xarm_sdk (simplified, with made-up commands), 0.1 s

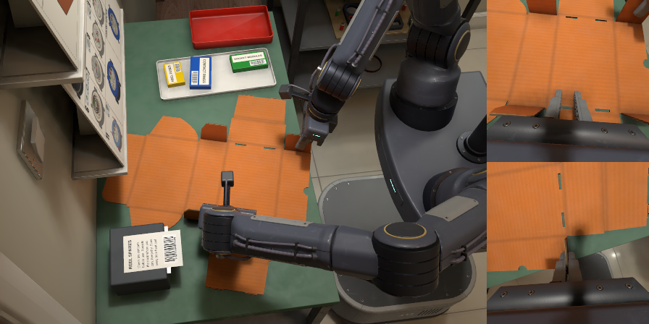R 382 -53 35, 22 3 -97, -25 -96 -9, 2. L 564 99 18, -14 -52 -84, -97 25 0, 21. Base. Camera 621 554 1035, -8 -49 -87, -99 12 3
right.set_servo_cartesian([381.8, -52.9, 35.4, -174.6, -11.9, -15.8])
right.set_gripper_position(18)
left.set_servo_cartesian([563.9, 99.4, 18.0, 180.0, -32.6, -104.7])
left.set_gripper_position(160)
base.move(0.0, 0.0, 0.0)

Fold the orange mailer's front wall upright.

right.set_servo_cartesian([386.7, -55.4, 36.4, -175.2, -4.2, -15.7])
right.set_gripper_position(0)
left.set_servo_cartesian([563.1, 99.3, 5.9, 179.5, -32.0, -104.3])
left.set_gripper_position(162)
base.move(0.2, 0.1, 0.0)
